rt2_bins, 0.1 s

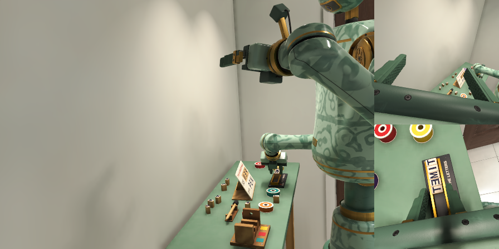R 239 -367 48, -13 -57 -81, -97 24 -1, 34. L 362 365 549, 48 -88 -7, -87 -45 -20, 110. Base. Camera 385 1116 553, 17 -97 -17, -98 -15 -9

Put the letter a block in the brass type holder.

0 129 129 144 129 126 129 177 128 128 128 128 128 128 0 128 128 128
